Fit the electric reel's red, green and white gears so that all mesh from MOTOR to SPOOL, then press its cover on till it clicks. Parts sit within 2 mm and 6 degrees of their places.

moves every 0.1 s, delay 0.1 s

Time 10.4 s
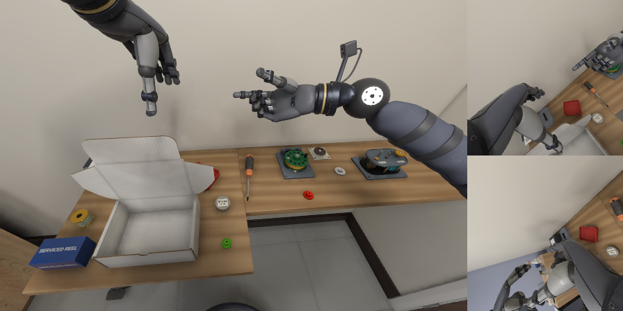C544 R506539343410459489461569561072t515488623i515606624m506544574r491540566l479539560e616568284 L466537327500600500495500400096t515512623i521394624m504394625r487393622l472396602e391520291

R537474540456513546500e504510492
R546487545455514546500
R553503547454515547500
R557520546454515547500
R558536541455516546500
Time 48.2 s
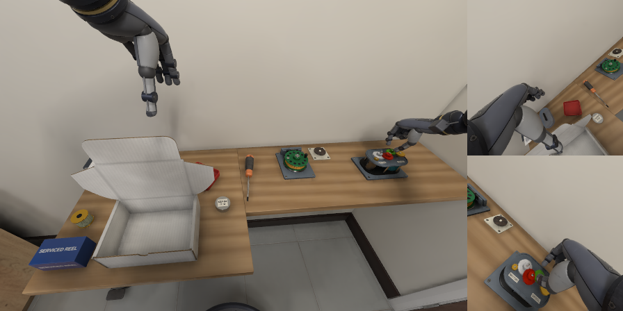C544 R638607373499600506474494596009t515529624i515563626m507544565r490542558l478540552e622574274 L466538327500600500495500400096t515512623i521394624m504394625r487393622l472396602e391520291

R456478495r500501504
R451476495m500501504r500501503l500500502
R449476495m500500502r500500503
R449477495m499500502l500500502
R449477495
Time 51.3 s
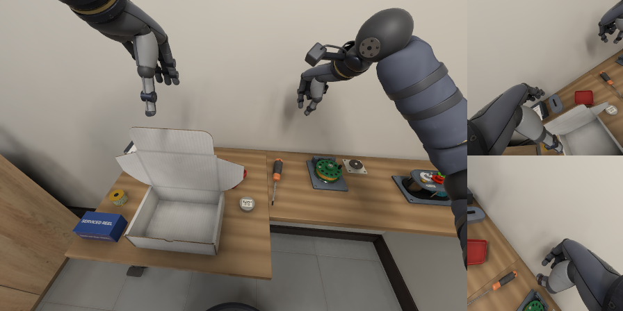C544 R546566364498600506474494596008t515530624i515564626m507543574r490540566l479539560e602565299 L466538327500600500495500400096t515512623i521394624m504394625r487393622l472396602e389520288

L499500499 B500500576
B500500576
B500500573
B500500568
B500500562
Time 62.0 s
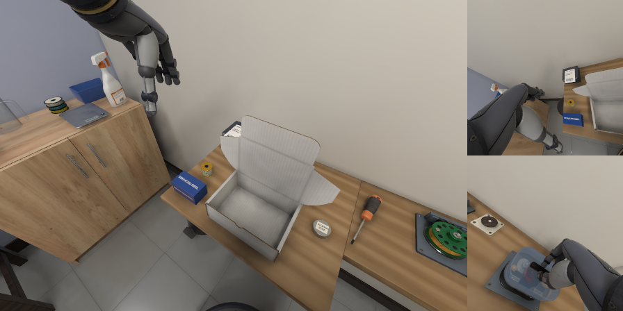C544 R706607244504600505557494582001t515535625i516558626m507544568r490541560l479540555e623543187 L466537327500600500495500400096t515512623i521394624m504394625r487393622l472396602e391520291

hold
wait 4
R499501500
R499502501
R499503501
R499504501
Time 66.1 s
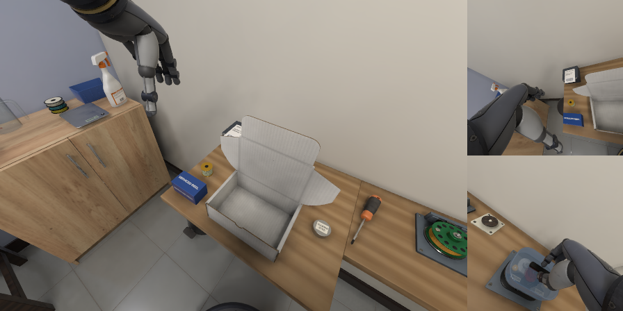C544 R706607245504600505557494582004t515533625i515561626m507545563r490543556l478542551e623544187 L466537327500600500495500400096t515512623i521394624m504394625r487393622l472396602e391520291

R507480491i500508499m500499504l500499503
R511474487m500498505r500499506l501498503e501493504
R514471484m500498504l501498503
R514471484m499500506r500499505
R514473484r500500502
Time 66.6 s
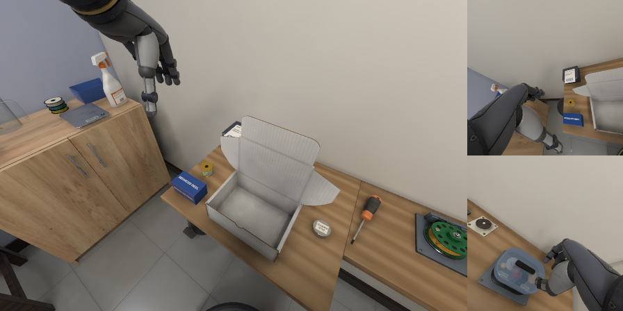C544 R710597240504600505557494582019t515523625i515571625m507543569r490541562l478539555e624542188 L466538327500600500495500400096t515512623i521394624m504394625r487393622l472396602e391520292

R512477486m500501502r500500502l500500501
R510482490m500501501r500500501l500500501
R507488492
R504493495l500501501
R502496497
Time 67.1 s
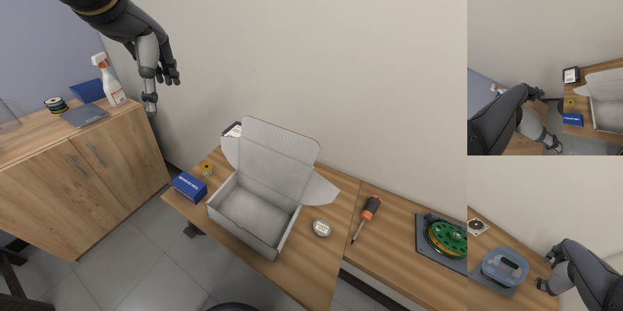C544 R717584232504600505557494582020t515522625i515572625m506543574r490540566l479538558e626541194 L466538327500600500495500400096t515512623i521394624m504394625r487393622l472396602e391520291

R501497498
hold
hold
hold
R500500500
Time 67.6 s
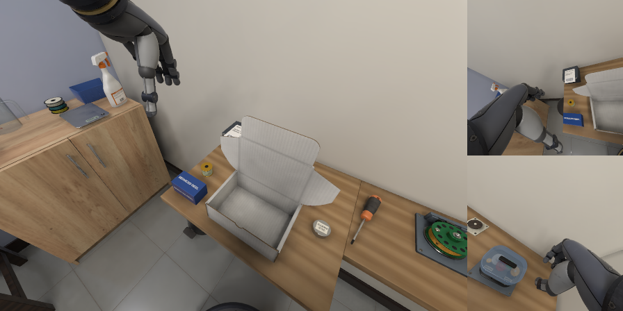C544 R717583231504600505557494582020t515522625i515572625m506544574r490540566l478539559e627541194 L466538327500600500495500400096t515512623i521394624m504394625r487393622l472396602e391520291

hold
hold
hold
hold
hold
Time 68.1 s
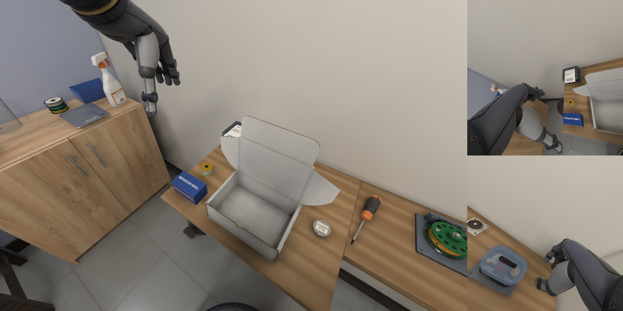C544 R717583231504600505557494582020t515522625i515572625m506544574r490540566l478539559e627541194 L466538327500600500495500400096t515512623i521394624m504394625r487393622l472396602e391520291

done
